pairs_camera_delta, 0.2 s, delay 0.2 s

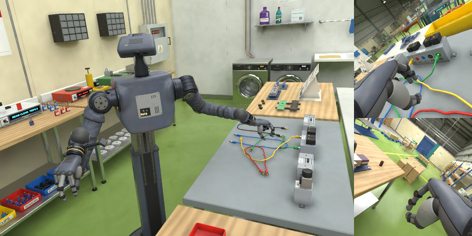R -359 263 963, 7 100 -3, -15 -2 -99, 19, tips 11 23 124, 20 37 119, 4 78 125, -10 41 60, -22 40 54. L 527 107 1626, 40 86 32, -89 45 -9, 32, tips 15 -24 124, 24 -71 126, 7 -70 125, -10 -40 66, -22 -39 60. Base. Camera 778, -8 -94 -33

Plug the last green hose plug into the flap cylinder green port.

R: position x=+0 y=+0 z=+0 grip=-1 thumb thumb_x=+0 thumb_y=+0 thumb_z=+0 index index_x=+0 index_y=+1 index_z=+0 ring ring_x=+0 ring_y=+0 ring_z=+0 little little_x=+1 little_y=+0 little_z=-1 | L: position x=-50 y=+6 z=+37 rotation rx=+12.4 ry=+23.7 rz=+10.1 grip=-1 thumb thumb_x=+0 thumb_y=+0 thumb_z=+0 index index_x=+0 index_y=-1 index_z=+0 middle middle_x=+0 middle_y=-1 middle_z=+0 ring ring_x=+0 ring_y=+0 ring_z=-1 little little_x=+0 little_y=+0 little_z=+0 | base forward=+0 left=+0 turn_left=+0.0
